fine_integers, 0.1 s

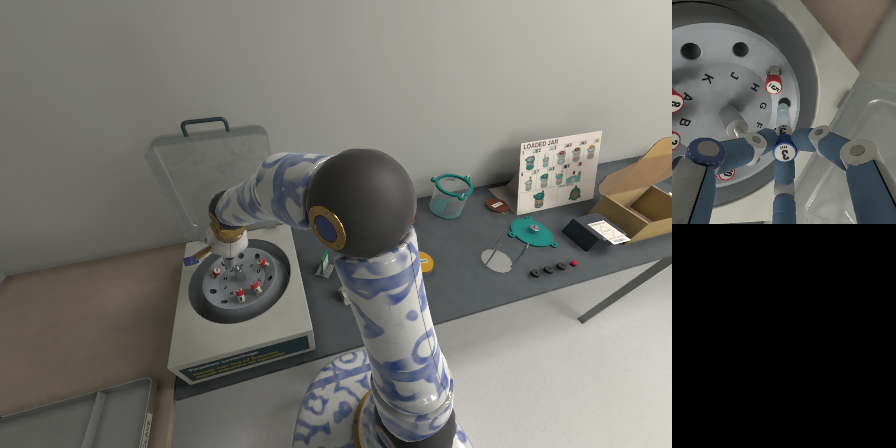R 519 281 224, 41 28 -87, 90 1 43, 14, tips 0 -14 146, 13 8 146, -13 8 146. Base. Camera 18 129 770, 68 -20 -71, -28 -96 0
51897,28092,22368,20012,21454,7548,1361,0,-1442,14590,1302,813,14610,-1251,761,14554,0,0,0

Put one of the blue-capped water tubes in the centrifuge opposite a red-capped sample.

52219,28126,21947,20033,21445,7670,0,0,66,13758,-609,-465,13310,543,-247,13454,3,-14,-1
